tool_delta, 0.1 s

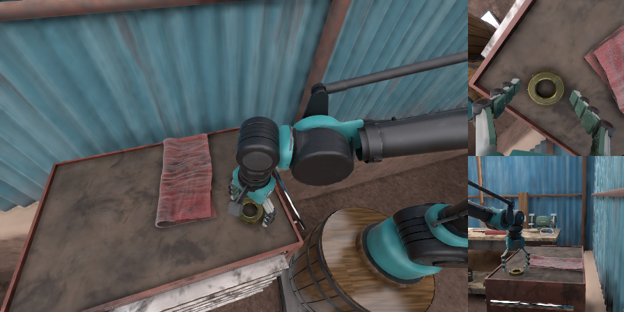R 42 510 232, 0 100 0, -73 0 68, 100. Camera 537, 0 78 63, 100 0 0

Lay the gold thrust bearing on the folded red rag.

R500500506
